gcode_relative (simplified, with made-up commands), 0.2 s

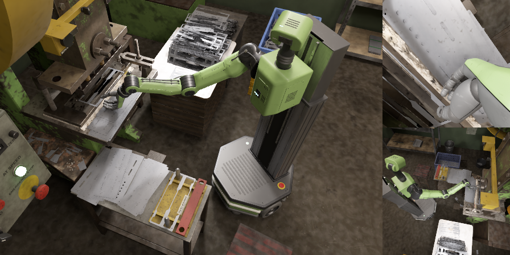R 720 -477 820, 79 -57 -23, -19 13 -97, 19, tips 15 30 124, 21 64 126, 4 64 125, -12 64 122. Base. Camera 852 659 1978, -30 -53 -79, -88 48 1

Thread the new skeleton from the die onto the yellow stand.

G91 G1 X0.0 Y0.0 Z0.0 A0.0 B0.0 C0.0 S18.6
